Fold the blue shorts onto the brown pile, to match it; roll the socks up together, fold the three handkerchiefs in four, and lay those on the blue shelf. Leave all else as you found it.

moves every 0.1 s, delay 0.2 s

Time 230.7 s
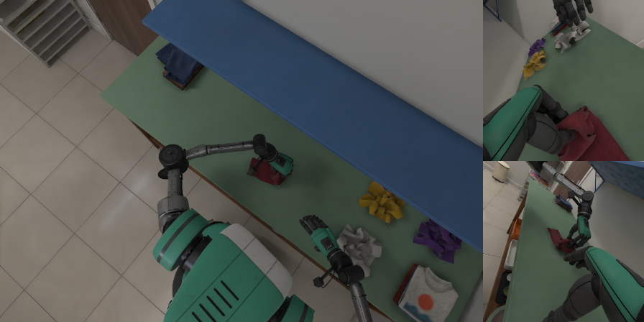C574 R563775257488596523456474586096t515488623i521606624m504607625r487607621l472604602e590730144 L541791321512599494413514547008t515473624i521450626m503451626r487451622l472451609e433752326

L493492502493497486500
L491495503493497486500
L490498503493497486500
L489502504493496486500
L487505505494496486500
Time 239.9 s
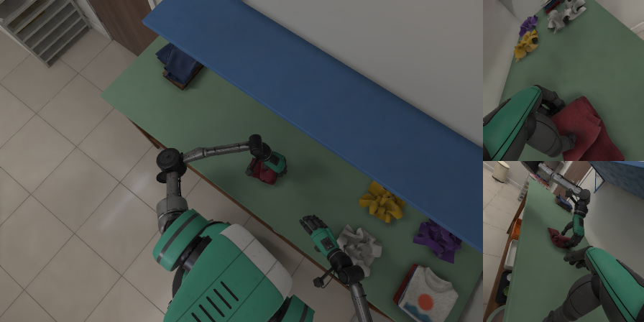C574 R563775257488596523456474586096t515488623i521606624m504607625r487607621l472604602e590730144 L531796326495600502409495541035t516478624i521428625m504427625r488432622l472431609e431757324

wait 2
L500502501t500489498i500506499m500503499
Lt502475493i499514497m500507498
L500502500t504463486i499521494m500511497r500501500
Lt504467486i499519494m500511497r500503500l500503500
L500502500i500518495m500509498r500505500l500505500
Lt503475488i500519494m500509498r500505500l501505500
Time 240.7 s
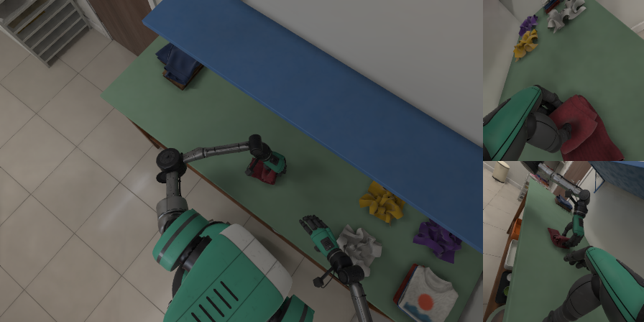C574 R563775257488597523456474586096t515488623i521606624m504607625r487607621l472604602e590730144 L531797326495600502409495541010t516461620i520436624m504435623r488433622l472431609e431757324

Lt503474487i500521493m501510497r500505500l501505500
L499502500t503473487m501511497r500505499
Lt504472486i499522492l500503500
Lm500511497r500504499l500503500
L499503500t503471485i499523492m500512496r500504500
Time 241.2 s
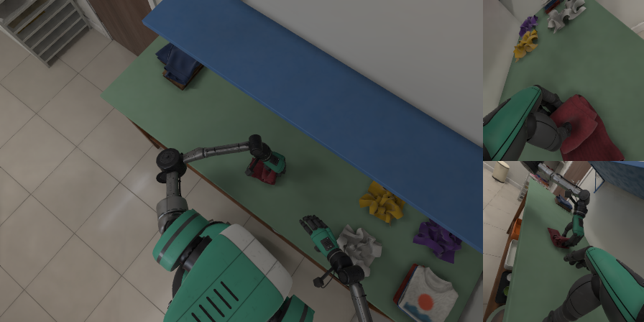C574 R563775257488596523456474586096t515488623i521606624m504607625r487607621l472604602e590730144 L531797326496600502409495541009t517461621i521437625m505437624r487439622l473438609e431757324

Lr500504500l500502500
Lt503470484i498524491m500512495r500505499l500502500
L499502500t503469484m500513496
hold
Lt504468483i499525490r501504499l500501500
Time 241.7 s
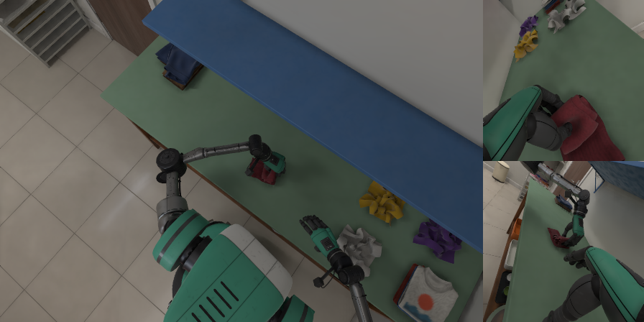C574 R563775257488596523456474586096t515488623i521606624m504607625r487607621l472604602e590730144 L532797326496600502409495541008t517461621i522438625m504438625r487441623l473442609e431757324

L499503501m501513495l500502500
L499503501500500500500r501504499
Lr500504499
hold
Li500525490
Lt504467482
L499502501r501504499
hold
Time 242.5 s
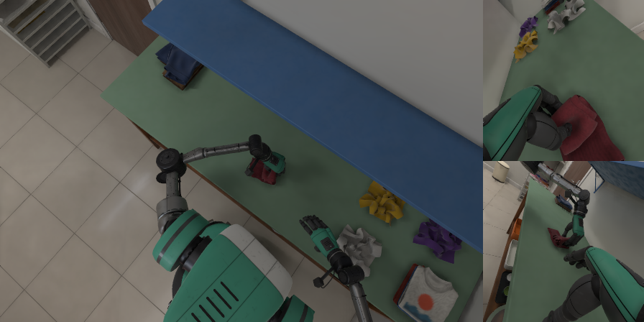C574 R563775257488596523456474586096t515488623i521606624m504607625r487607621l472604602e590730144 L532796326496600501409496541008t516461622i518438626m504439625r487442623l472444609e431757324

Li504525490
L499503501
Lm501513494l500501500
Lt502466482r500504499
hold
